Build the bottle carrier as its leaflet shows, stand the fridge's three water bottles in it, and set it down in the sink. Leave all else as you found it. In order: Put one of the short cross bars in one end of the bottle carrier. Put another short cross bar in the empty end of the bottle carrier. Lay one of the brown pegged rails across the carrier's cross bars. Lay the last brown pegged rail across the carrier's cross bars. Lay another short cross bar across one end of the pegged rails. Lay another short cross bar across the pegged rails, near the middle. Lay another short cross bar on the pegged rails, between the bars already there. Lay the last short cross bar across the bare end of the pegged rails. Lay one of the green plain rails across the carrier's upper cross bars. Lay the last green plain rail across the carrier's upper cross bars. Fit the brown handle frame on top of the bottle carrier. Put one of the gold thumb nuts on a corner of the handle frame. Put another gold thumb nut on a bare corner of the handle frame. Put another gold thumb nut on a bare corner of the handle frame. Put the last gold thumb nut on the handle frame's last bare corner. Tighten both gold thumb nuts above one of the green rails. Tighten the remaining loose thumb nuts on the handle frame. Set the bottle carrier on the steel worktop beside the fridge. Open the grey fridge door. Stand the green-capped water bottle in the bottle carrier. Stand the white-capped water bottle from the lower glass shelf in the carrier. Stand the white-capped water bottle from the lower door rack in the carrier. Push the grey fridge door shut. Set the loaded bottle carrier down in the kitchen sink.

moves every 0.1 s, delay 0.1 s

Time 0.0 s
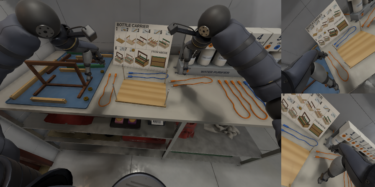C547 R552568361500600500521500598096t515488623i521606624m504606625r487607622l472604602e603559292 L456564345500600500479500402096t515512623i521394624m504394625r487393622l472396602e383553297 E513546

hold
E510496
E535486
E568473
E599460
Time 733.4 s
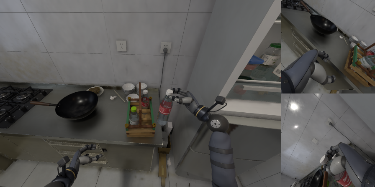C539 R538587356405499532532500595023t515528624i523567625m506564625r490543556l478542550e575636252 L444647311567552554571479432056t515489625i524418626m506417626r490460566l478461559e423629189 E487539

R466506511500498499500e496500512
R470502509500499500500e493500512
R472500508e495499512
R474499507e498499512
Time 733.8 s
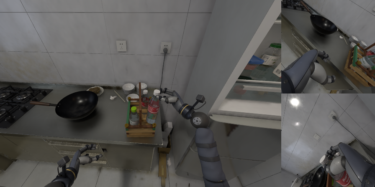C539 R524591361404500529529500596023t515528624i523567625m506564625r490543556l478542550e573636257 L444647311567552554571479432056t515489625i524418626m506417626r490460566l478461559e424629189 E487539

R476499507e498499512
R482498505
R488499503
R494498501
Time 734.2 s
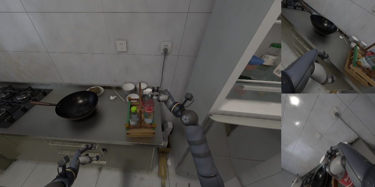C539 R515591364404500529529500596022t515528624i523567625m506564624r490543556l478542550e572636261 L444647311567552554571479432056t515489625i524418626m506417626r490460566l478461559e424629189 E487539

hold
hold
R500499499
hold
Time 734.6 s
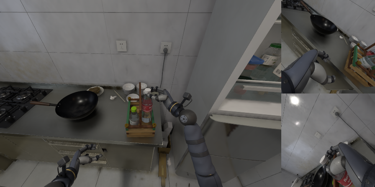C539 R514590364404500529529500596022t515528624i523567625m506564625r490543556l478542550e570636262 L445647311567551554571479432056t515489625i524418626m506417626r490460566l478461559e424629189 E487539

hold
hold
hold
hold
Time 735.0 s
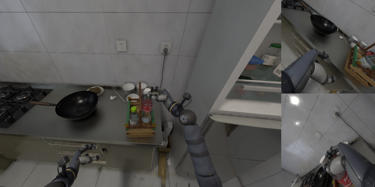C539 R514590364404500529529500596022t515528624i523567625m506564625r490543556l478542550e570636262 L445647311567551554571479432056t515489625i524418626m506417626r490460566l478461559e424629189 E487539

R502499499
hold
hold
hold
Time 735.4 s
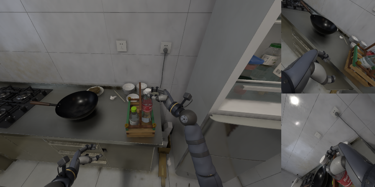C539 R514591364404500529529500596022t515528624i523567625m506564625r490543556l478542550e571636261 L445647311567551554571479432056t515489625i524418626m506417626r490460566l478461559e424629189 E487539

hold
hold
hold
hold
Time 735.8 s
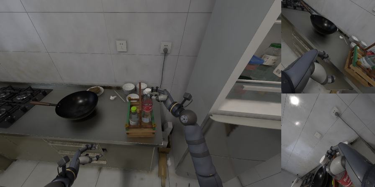C539 R514591364404500529529500596022t515528624i523567625m506564625r490543556l478542550e571636261 L445647311567551554571479432056t515489625i524418626m506417626r490460566l478461559e424629189 E487539

hold
hold
hold
hold
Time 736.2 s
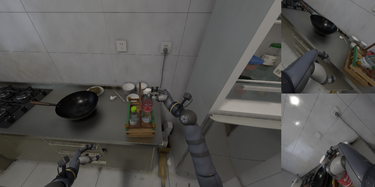C539 R514591364404500529529500596022t515528624i523567625m506564625r490543556l478542550e571636262 L445647311567551554571479432056t515489625i524418626m506417626r490460566l478461559e424629189 E487539

hold
hold
hold
hold
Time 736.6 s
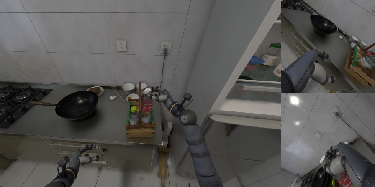C539 R514591364404500529529500596022t515528624i523567625m506564625r490543556l478542550e571636262 L445647311567551554571479432056t515489625i524418626m506417626r490460566l478461559e424629189 E487539

R502500501
R504502504
R505504507
R506505508
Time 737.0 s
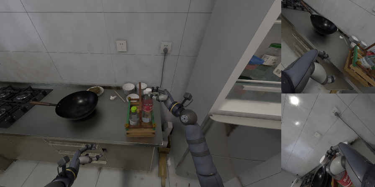C539 R515591365404500529529500596022t515528624i523567625m506564625r490543556l478542550e571636262 L445647311567551554571479432056t515489625i524418626m506417626r490460566l478461559e424629189 E487539

R505507506
R503508503
R501508500
R500506499
